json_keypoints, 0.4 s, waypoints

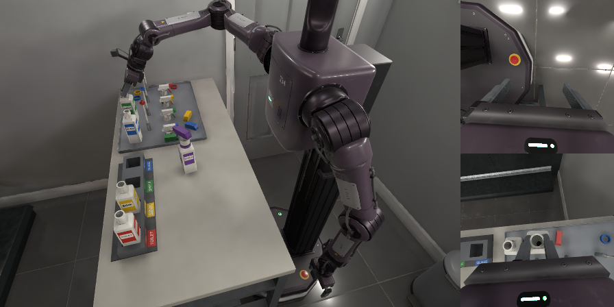R 657 -440 1061, 57 2 -82, 3 -100 0, 25. L -58 280 446, -1 0 -100, 0 100 0, 110. Base. Camera 402 613 1625, -14 -71 -69, -98 20 0
{"right": {"points": [589.1, -441.6, 1160.1, 656.3, -417.2, 1061.2, 657.7, -462.1, 1061.2]}, "left": {"points": [-56.8, 280.0, 565.5, -58.3, 344.8, 445.4, -58.3, 214.8, 445.6]}, "base": [0.0, 0.0, 0.000]}

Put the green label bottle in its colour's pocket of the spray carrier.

{"right": {"points": [589.2, -431.5, 1257.7, 656.5, -418.3, 1158.7, 657.3, -439.4, 1158.7]}, "left": {"points": [-56.9, 280.4, 565.4, -58.4, 345.1, 445.2, -58.5, 215.1, 445.6]}, "base": [0.0, -0.2, 0.000]}
